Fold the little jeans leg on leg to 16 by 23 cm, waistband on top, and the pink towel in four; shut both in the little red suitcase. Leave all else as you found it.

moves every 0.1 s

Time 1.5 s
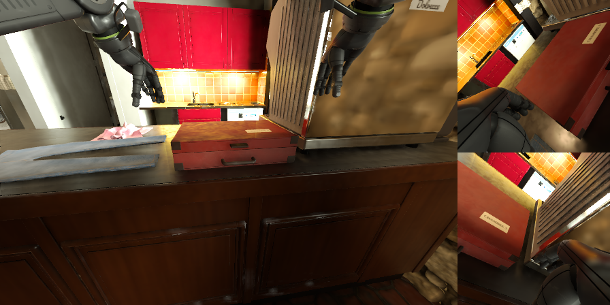C523 R556503342500600500516500599080t513490603i518589604m503590605r489590602l476588586e569495255 L450509350500600500483500401081t513510603i518411604m503410605r489410602l476412586e414501270 E509523

R500500499 L500499499
E510499
E535496
R501499498 E568493
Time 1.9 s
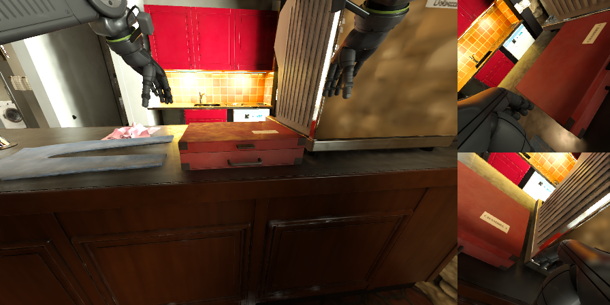C523 R563503338500600500523500597080t513490603i518589604m503590605r489590602l476588586e571495250 L459509354500600500477500403081t513510603i518411604m503410605r489410602l476412586e418501275 E513523

L501499498 E595491
E603490
E590491
E559494
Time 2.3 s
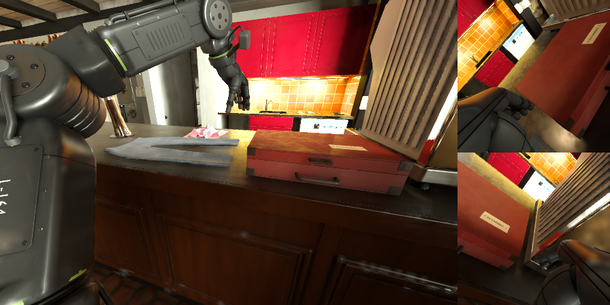C521 R602504304500600500559500581080t513490603i518589604m503590605r489590602l476588586e575496220 L512510359500600500441500419081t513510603i518411604m503410605r489410602l476412586e444502303 E536520

hold
hold
hold
hold
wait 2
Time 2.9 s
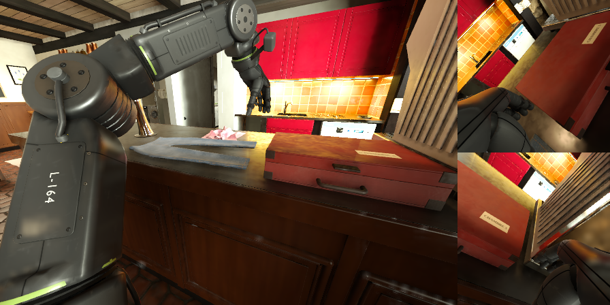C520 R607504297500600500564500576080t513490603i518589604m503590605r489590602l476588586e574496215 L521510358500600500435500424081t513510603i518411604m503410605r489410602l476412586e449502307 E540520

hold
L500500499
hold
R500500499e502496498 Le498497501
Re502493496
hold
R499500498e502490494 L499500498e495494502
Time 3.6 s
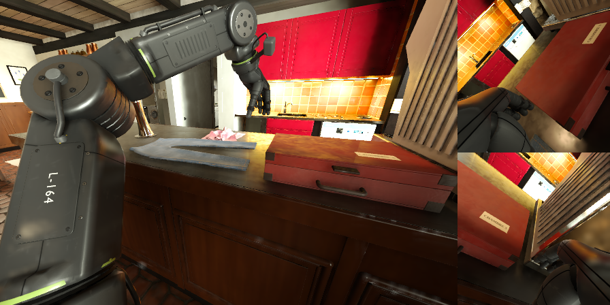C520 R608506297500600500565500576080t513490603i518589604m503590605r489590602l476588586e575496214 L521512358500600500436500424081t513510603i518411604m503410605r489410602l476412586e448503307 E540520

Re503489494 Le494492503
Re504486492 Le493490503
Re504485493 Le493490503
Re504484493 Le493489503
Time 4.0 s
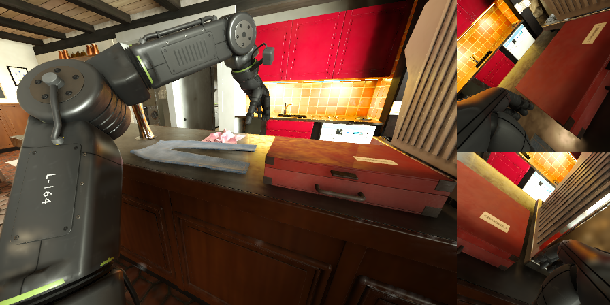C520 R607510297500600500564500576080t513490603i518589604m503590605r489590602l476588586e576496211 L521516358500600500435500424081t513510603i518411604m503410605r489410602l476412586e446504308 E540520

Re504483493 Le493487503
R500500498e504481493 Le492486503
Re504480493 Le492485504
Re504479493 Le492484504
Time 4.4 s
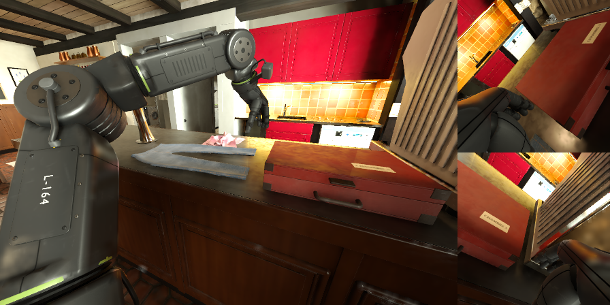C520 R607516297500600500565500576080t513490603i518589604m503590605r489590602l476588586e577495208 L521521358500600500435500424081t513510603i518411604m503410605r489410602l476412586e443504309 E540520

Re505478494 Le492484504
Re505477494 Le492483504
R500500499e505476495 Le493482505
Re504475495 Le493481505
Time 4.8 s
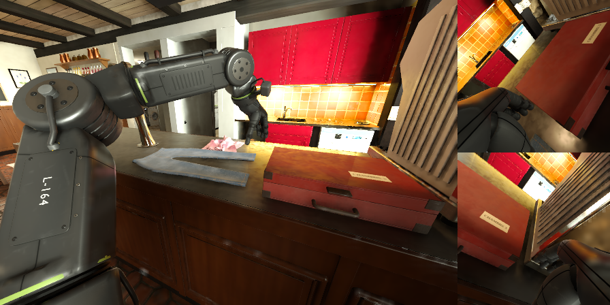C520 R607525297500600500565500576080t513490603i518589604m503590605r489590602l476588586e578496206 L521530358500600500435500424081t513510603i518411604m503410605r489410602l476412586e440508310 E540520

Re504475496 Le493480505
Re504475497 L500500499e494480505
Re504475498 Le495480505
Re504475498 Le495480505
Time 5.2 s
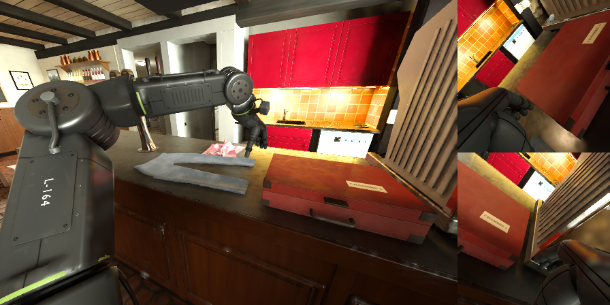C520 R607534297500600500564500576080t513490603i518589604m503590605r489590602l476588586e579496204 L521540358500600500435500424081t513510603i518411604m503410605r489410602l476412586e437510311 E540520

Re504475499 Le495480505
Re504475500 Le496480505
Re505476501 Le497480505
Re507478501 Le497480505
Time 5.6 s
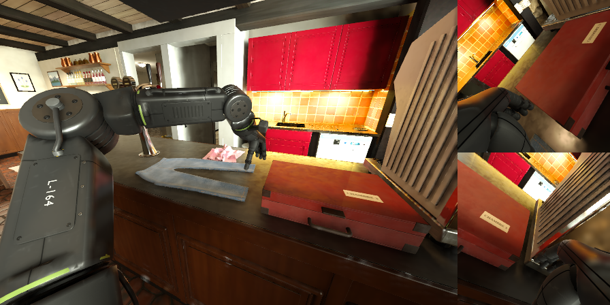C520 R607543297500600500564500576080t513490603i518589604m503590605r489590602l476588586e580496204 L521548358500600500435500424081t513510603i518411604m503410605r489410602l476412586e435511313 E540520

Re508479501 Le498480504
Re509480502 Le498480504
Re509480502 Le499480505
Re509480503 Le499480505
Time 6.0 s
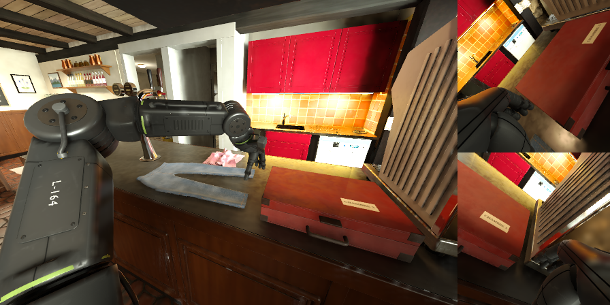C520 R607553297500600500565500576080t513490603i518589604m503590605r489590602l476588586e583499204 L521558358500600500435500424081t513510603i518411604m503410605r489410602l476412586e434514314 E540520

Re509481503 Le500479505
Re510482504 Le501479505
Re510482504 Le501479505
R500499498e510482505 Le501479505
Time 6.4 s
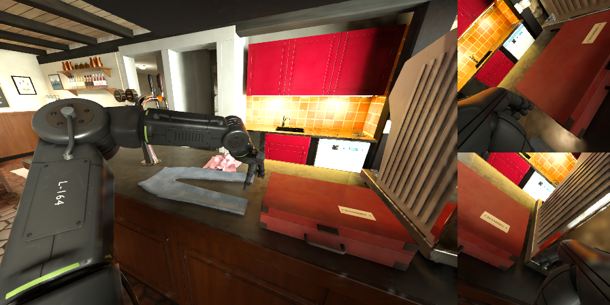C520 R607561297500600500564500576080t513490603i518589604m503590605r489590602l476588586e586501205 L521567358500600500435500424081t513510603i518411604m503410605r489410602l476412586e434516316 E540520

Re510482505 Le502479506
Re509482506 L499499498e502479506
Re509482506 Le503479506
Re509482507 Le504479506
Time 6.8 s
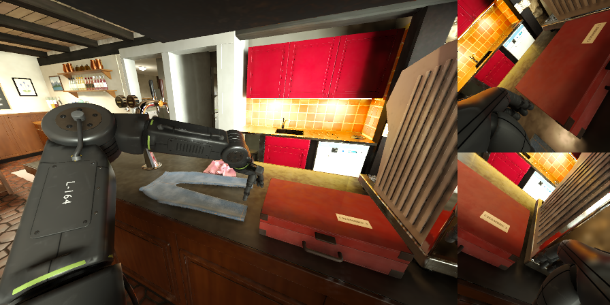C520 R607571297500600500564500576080t513490603i518589604m503590605r489590602l476588586e589503206 L521576358500600500435500424081t513510603i518411604m503410605r489410602l476412586e434518318 E540520

Re508482507 Le505479506
Re508484507 Le505481506
Re507487506 Le505483505
Re507490506 Le504486505
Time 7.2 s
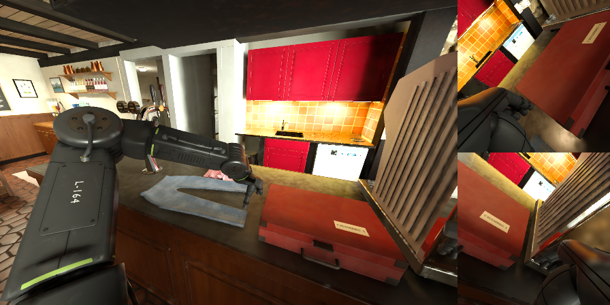C520 R607579297500600500564500576080t513490603i518589604m503590605r489590602l476588586e592506208 L521585358500600500435500424081t513510603i518411604m503410605r489410602l476412586e436520319 E540520

Re506491505 Le504488504
R499498499e506492505 L500498498e504489504
Re505493504 Le504490504
hold
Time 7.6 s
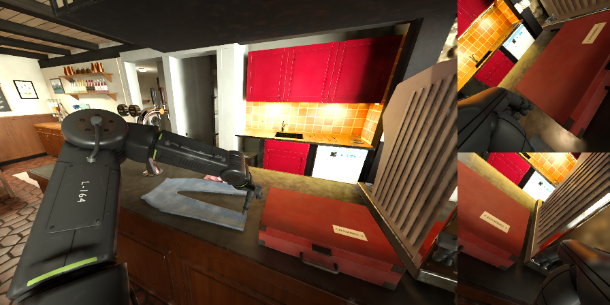C520 R607583297500600500564500576080t513490603i518589604m503590605r489590602l476588586e594507210 L521589358500600500436500424081t513510603i518411604m503410605r489410602l476412586e436520321 E540520

R500499498e504496503 L500498499e503494503
Re503497503 Le503495503
hold
hold
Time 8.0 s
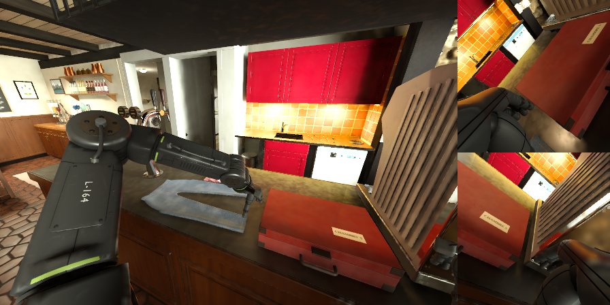C520 R607586297500600500564500576080t513490603i518589604m503590605r489590602l476588586e594509210 L521592358500600500435500424081t513510603i518411604m503410605r489410602l476412586e437521321 E540520

hold
hold
B501501501
B507506508
B517515518
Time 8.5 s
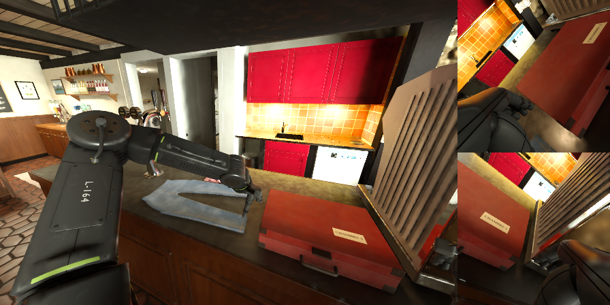C520 R607586297500600500564500576080t513490603i518589604m503590605r489590602l476588586e594509212 L521592358500600500435500424081t513510603i518411604m503410605r489410602l476412586e437521323 E540520

B528524530
B536532539
B542539547
B546543551
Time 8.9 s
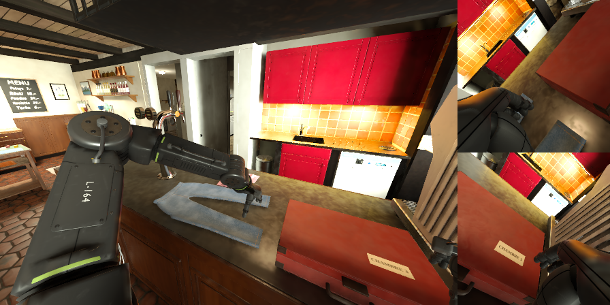C520 R607587297500600500564500576080t513490603i518589604m503590605r489590602l476588586e594509212 L521592359500600500435500424081t513510603i518411604m503410605r489410602l476412586e436522322 E540520

B547543552
B545541550
B540537544
B533530536
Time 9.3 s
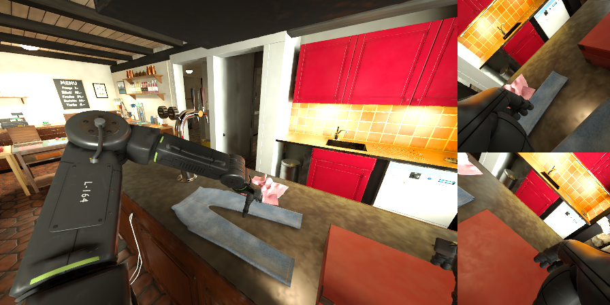C521 R607586296500600499564500576080t513490603i518589604m503590605r489590602l476588586e594509209 L521592357500600500435500424081t513510603i518411604m503410605r489410602l476412586e436521320 E540520

B524521527
B514512515
hold
hold
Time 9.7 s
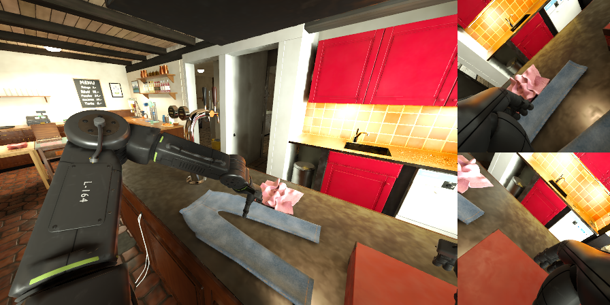C521 R607586295500600499564500576080t513490603i518589604m503590605r489590602l476588586e595508207 L521592357500600499435500424081t513510603i518411604m503410605r489410602l476412586e437521319 E540520

hold
hold
hold
hold
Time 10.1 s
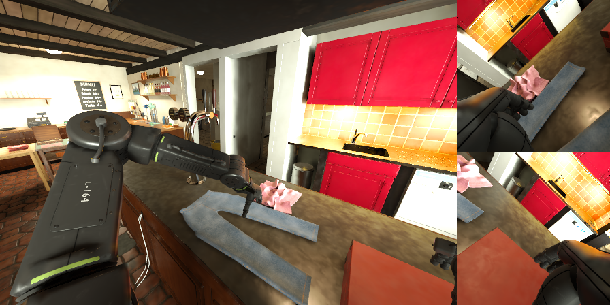C520 R607586297500600500564500576080t513490603i518589604m503590605r489590602l476588586e594509211 L521592358500600500436500424081t513510603i518411604m503410605r489410602l476412586e437521323 E540520

hold
hold
hold
hold
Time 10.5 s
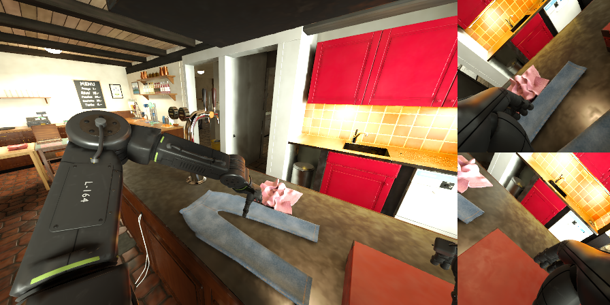C520 R607586297500600500564500576080t513490603i518589604m503590605r489590602l476588586e594509210 L521592358500600500435500424081t513510603i518411604m503410605r489410602l476412586e437521321 E540520

hold
hold
E498502
E482514
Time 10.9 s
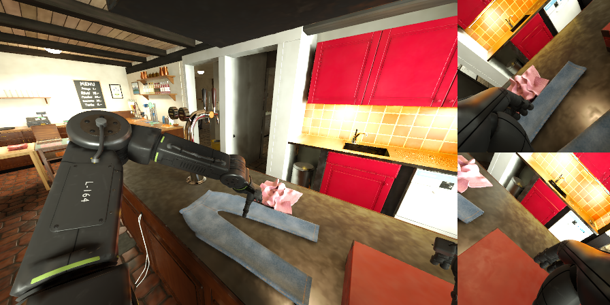C520 R607586297500600500564500576080t513490603i518589604m503590605r489590602l476588586e594509210 L521592358500600500435500424081t513510603i518411604m503410605r489410602l476412586e437521321 E540520

E453538
E418565
E391587
E380596
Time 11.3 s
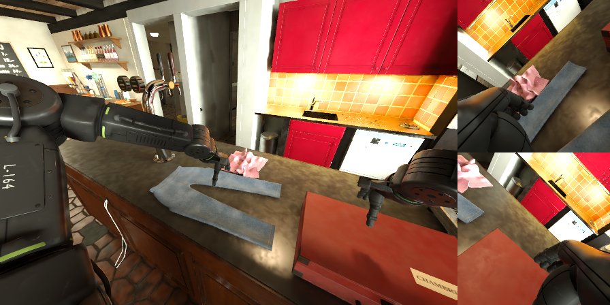C533 R585581323500600500542500591080t513490603i518589604m503590605r489590602l476588586e595504237 L485587360500600500458500409081t513510603i518411604m503410605r489410602l476412586e414516302 E525532

E389589
E415568
hold
hold
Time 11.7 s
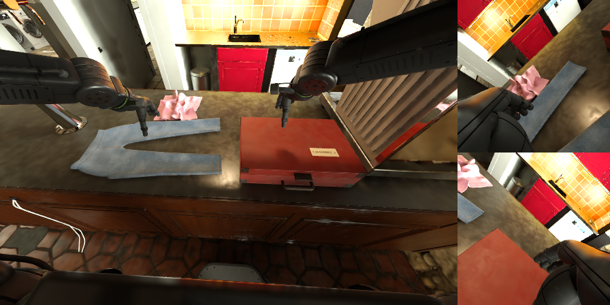C551 R540574352500600500503500600080t513490603i518589604m503590605r489590602l476588586e583496276 L434579347500600500497500400081t513510603i518411604m503410605r489410602l476412586e391509266 E502551

hold
hold
hold
hold
hold
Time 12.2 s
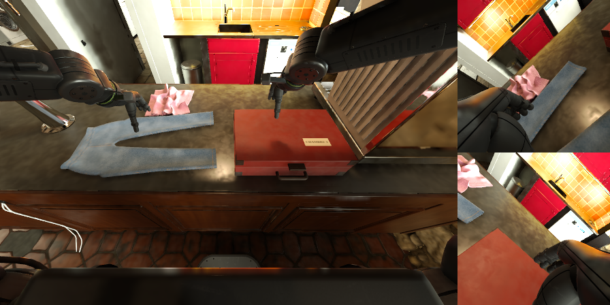C552 R537573353500600500501500600080t513490603i518589604m503590605r489590602l476588586e582496279 L431579345500600500499500400081t513510603i518411604m503410605r489410602l476412586e390508263 E500552

R502500498503500500500t500504501i500496501m500496500r500496500l500497502e502501500
R502501497507500500500t500510501i500490501m500490500r500490500l500493504e505502499
R503502496512500500500t500511501i500487501m500488500r500488500l500491504e510504498
R504504495515500500500t500512500i500488500m500488500r500488500l501490504e516510500
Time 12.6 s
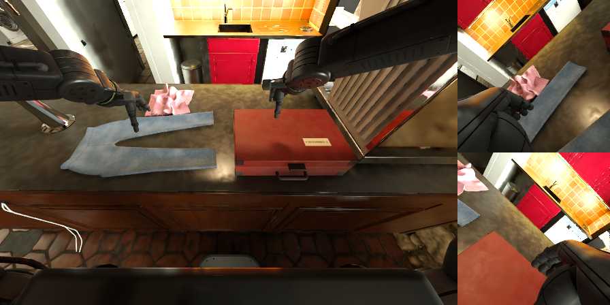C552 R537574353500600506501494600069t513498605i518579606m503581605r490581602l476582589e584496278 L431579345500600500499500400081t513510603i518411604m503410605r489410602l476412586e390508263 E500552

R504505495518500500500t500511500i500489500m500488500r500488500l501491503e522517503
R505506495519500500500t500512500i500489500m500488500r500488500l500491501e527524506
R505507494519500500500t500505500i500498500m500499500r500494500e529530507
R506507494519500500500t501519497i500491499m500496499r500495500l500494500e529534508
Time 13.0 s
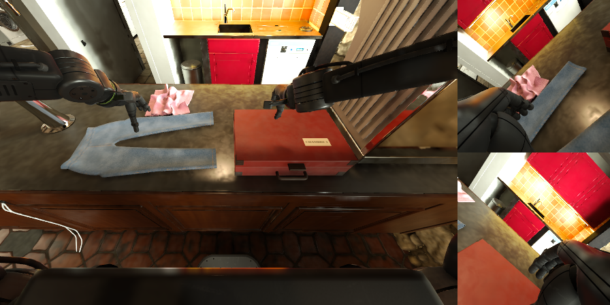C552 R539576352501595530500470595045t513511605i518568606m503570605r490567602l477569591e592503279 L431579345500600500499500400081t513510603i518411604m503410605r489410602l476412586e390508263 E500552

R506508493519500501500t500503500i500497500m500496500r500497500l500498500e528537508
R506508493519500501500t500502500m500495500l500497500e526539509
R507509492519500500500t500501500i500498500m500499500e523541508
R508510492519500500500t500498500i500500499m500498500e521542507
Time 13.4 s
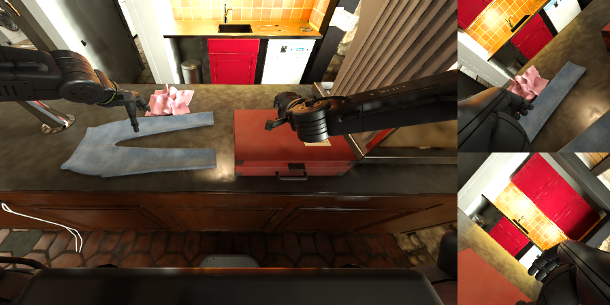C552 R540578351501586551501449586034t513517604i518563605m503566605r490565602l477566591e601516282 L431579345500600500499500400081t513510603i518411604m503410605r489410602l476412586e390508263 E500552

R508511491519500500500i500500499e519543506
R508511491519500500500i500501500e517543505
R508511491517501500500e514541504
R503511490515499501500e519559498
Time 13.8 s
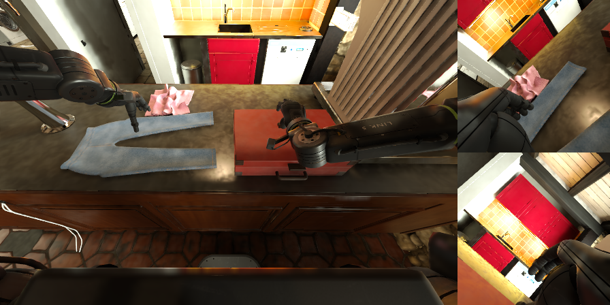C552 R543581349501573568501432573036t513515604i518564605m503564605r490565602l477566591e607530283 L431579345500600500499500400081t513510603i518411604m503410605r489410602l476412586e390508263 E500552

R505511491515500501500e526581488
R510512491517501500500e526588478
R516512490519502499500e519575474
R515513489519501499500e512558474
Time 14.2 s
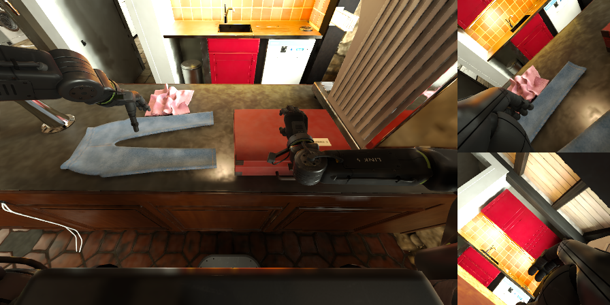C552 R545584346501559581502419559036t513515604i518564605m503563605r490565602l477566591e615556278 L431579345500600500499500400081t513510603i518411604m503410605r489410602l476412586e390508263 E500552

R512514486518500499500e507546476
R510515481516500499500e506539475
R511515474514500499500e507533471
R513515464513500499500e509532462
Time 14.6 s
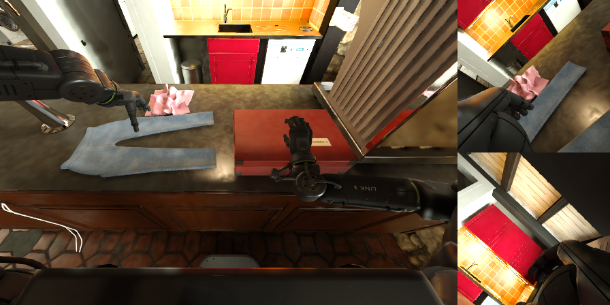C552 R549588341501544590501410544036t513515604i518564605m503563605r490565602l477566591e618570269 L431579345500600500499500400081t513510603i518411604m503410605r489410602l476412586e390508263 E500552

R514516455512500499500e510530455
R514518449511500500500e509528450
R513519449510500500500e506524450
R511522455509500499500e503521453
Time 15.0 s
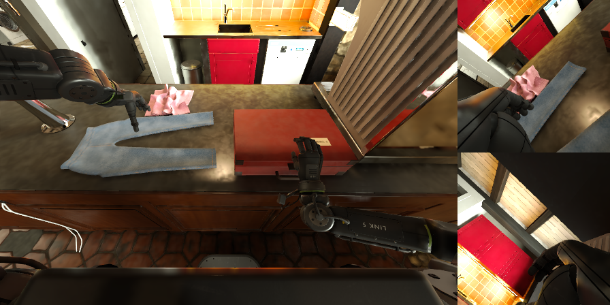C552 R553593324501530595501405530036t513515604i518564605m503563605r490565602l477566591e621579253 L431579345500600500499500400081t513510603i518411604m503410605r489410602l476412586e390508264 E500552

R509525461507500499500e500519458
R509531467e497517463
R508535471e496516468
R506535476e494516473
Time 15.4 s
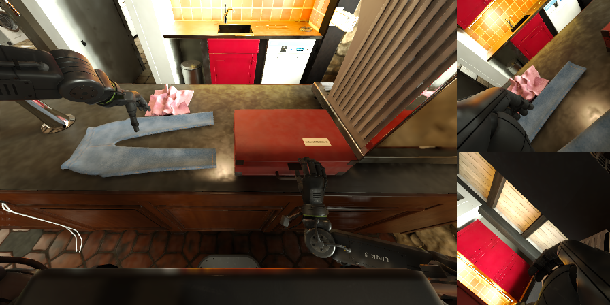C552 R556603312501525597500403525036t513515604i518564605m503563605r490565602l477566591e621585239 L431579346500600500499500400081t513510603i518411604m503410605r489410602l476412586e390508264 E500552

R504532481e493515478
R503526487e493513481
R502519491e494510485
hold
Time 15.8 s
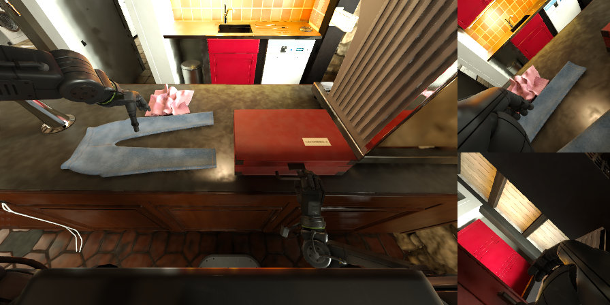C552 R557612308501526597500403526036t513515604i518564605m503563605r490565602l477566591e619590232 L431579346500600500499500400081t513510603i518411604m503410605r489410602l476412586e390508264 E500552

R501504497
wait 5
R500499498
hold
hold
hold
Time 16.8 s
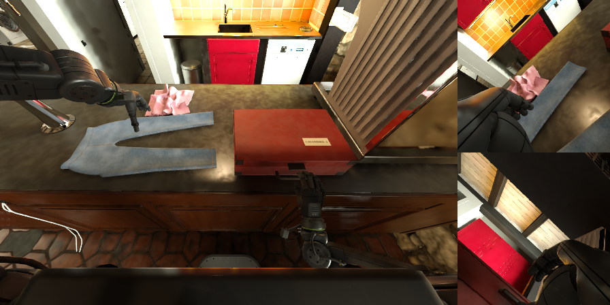C552 R558613308501526597500403526036t513515604i518564605m503563605r490565602l477566591e618590231 L431579346500600500499500400081t513510603i518411604m503410605r489410602l476412586e390508264 E500552

R500502502
R500504506e495507498
R500506512e493511496
R500508516e490515494
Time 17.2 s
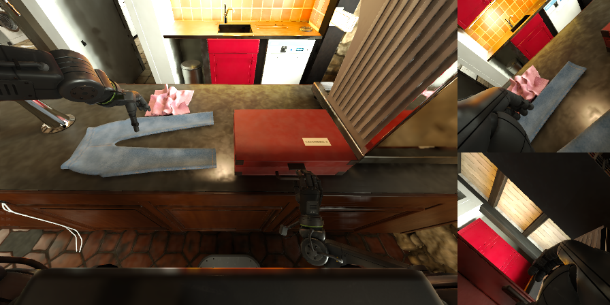C552 R558614311501526597500403526036t513515604i518564605m503563605r490565602l477566591e617592231 L431579346500600500499500400081t513510603i518411604m503410605r489410602l476412586e390508264 E500552

R500507518e489516494
R500506519e489515495
R500504517e490513497
R501503516e491511499
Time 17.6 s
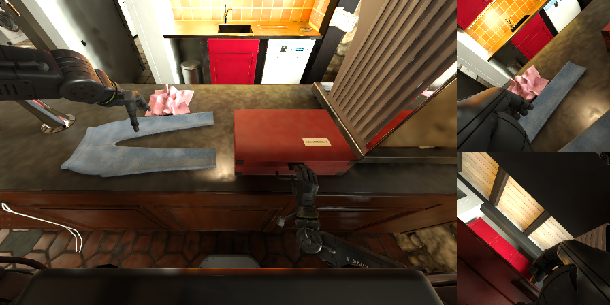C552 R558616317501526597500403526036t513515604i518564605m503563605r490565602l477566591e614597229 L431579346500600500499500400081t513510603i518411604m503410605r489410602l476412586e390508264 E500552

R501501512
R501500509
hold
hold
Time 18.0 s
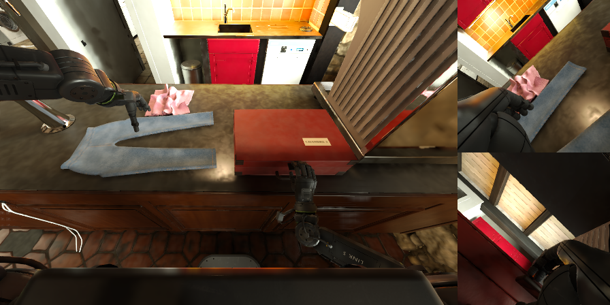C552 R558617321501526597500403526036t513515604i518564605m503563605r490565602l477566591e612599229 L431579346500600500499500400081t513510603i518411604m503410605r489410602l476412586e390508264 E500552

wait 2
Rt500505500i500495500m500495500r500494500l500493500
Rt500511500i500489500m500489500r500489500l500488500
Rt500502500i500499500m500499500r500494500l500495500
Rt500507499i500497499m500499499r500495500l500496500
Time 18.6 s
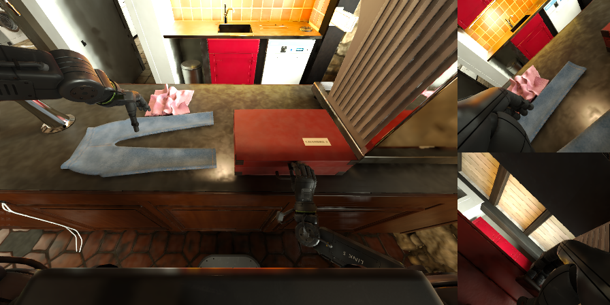C552 R558617321501526597500403526022t513522604i518556605m503556605r490556602l477557592e612599229 L431579346500600500499500400081t513510603i518411604m503410605r489410602l476412586e390508264 E500552

Rt500501500i500497500m500497500r500497500l500497500
Rt500503500i500496500m500495500r500496500
Rt500502501i500497501
Rt500503500i500497500m500497500
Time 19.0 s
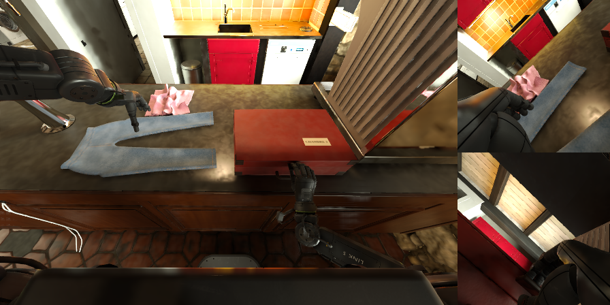C552 R558617321501526597500403526018t513524604i518554605m503554605r490553602l476554592e612599229 L431579346500600500499500400081t513510603i518411604m503410605r489410602l476412586e390508264 E500552

Ri500498500m500499500
Rt500508497i500495498m500497499
Rt501513496i500492498m500496499r500495500l500495500
Rt501512496
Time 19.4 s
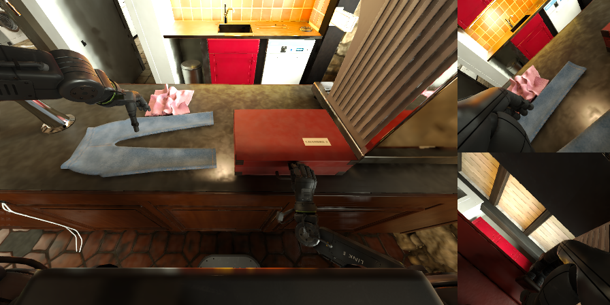C552 R558617321501526597500403526008t513531602i518552605m503552605r489552603l476553592e612599229 L431579346500600500499500400081t513510603i518411604m503410605r489410602l476412586e390508264 E500552

Rm500496499
Ri499493498m500495499r500496498l501498500
R500501499t500505499m500496499l501498500
Rt500504499i499494498
R500501500t500501500i500496499m500498499r501498499l500499500
R500500502t500498500i500497499r501499500
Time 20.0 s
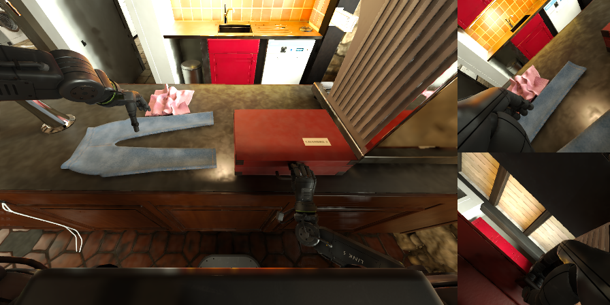C552 R558616321501525597500403525005t513533602i517551605m503551605r489550602l477548592e612599230 L431579346500600500499500400081t513510603i518411604m503410605r489410602l476412586e390508264 E500552

R500498503t500497501i500498500m500499500
R500496503t500497501i500499500
R500493503t500497501
R500489502501500500500m500499500l500499500
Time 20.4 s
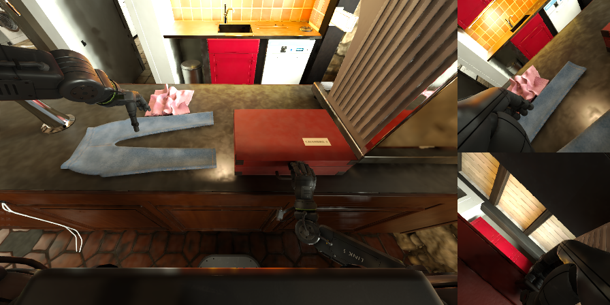C552 R558615322501526597500403526009t513528604i517550605m503550605r490549602l477548592e612599230 L431579346500600500499500400081t513510603i518411604m503410605r489410602l476412586e390508264 E500552

R500484501t500497501i500502500m500502500r500503500l500505500
R500480501502501500500
R500476502502500500500l500505500
R500473503503500500500l500503500
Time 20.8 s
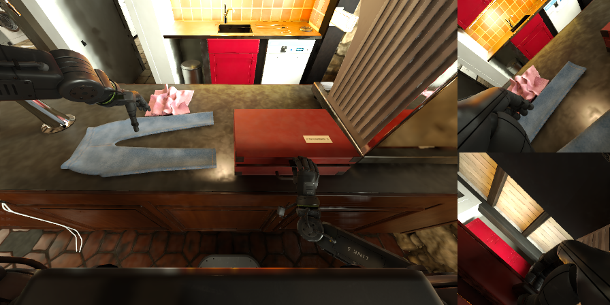C552 R558608323501524597500403524015t513524605i517552605m503552605r490552602l477553592e614597231 L431579346500600500499500400081t513510603i518411604m503410605r489410602l476412586e390508264 E500552

R500470505t500503500l500502500
R500470507t500504500
R500470508t500505499
R501470508t500505499
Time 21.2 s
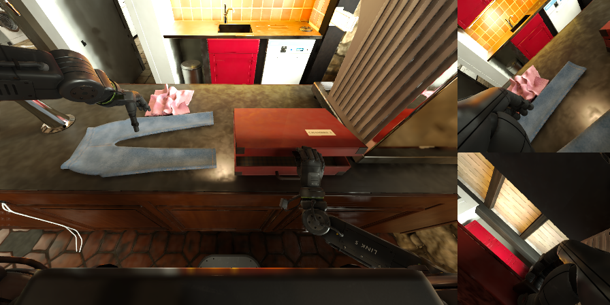C552 R558598326501523597500403523014t513525605i517552605m503552605r490552602l477554592e616594232 L431579346500600500499500400081t513510603i518411604m503410605r489410602l476412586e390508264 E500552

R500470509t500505499
R500470510499500500500
R500470512498500500500t500504499
R501471513497500500500
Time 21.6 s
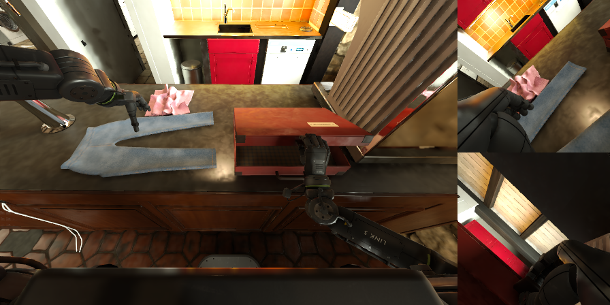C552 R558588330501525597500403525012t513527605i517552605m503552605r490552602l477554592e617592235 L431579346500600500499500400081t513510603i518411604m503410605r489410602l476412586e390508264 E500552

R501472514497500500500e504492515
R500473515496500500500e503493516
R500474515496500500500e503493517
R500476514496500500500t499500500
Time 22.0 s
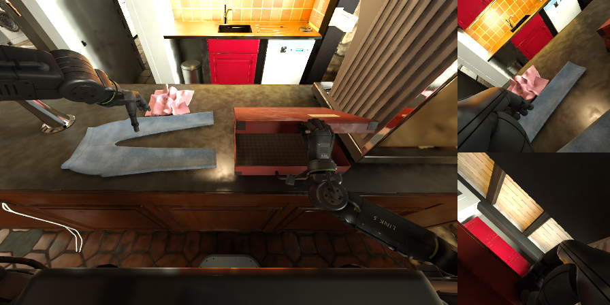C552 R558579335501529596500404529010t513529604i517552605m503552605r490552602l477554592e618589241 L431579346500600500499500400081t513510603i518411604m503410605r489410602l476412586e390508264 E500552

R500480513496500500500
R500484512496500500500t500498500
R501488509
Rt500497501
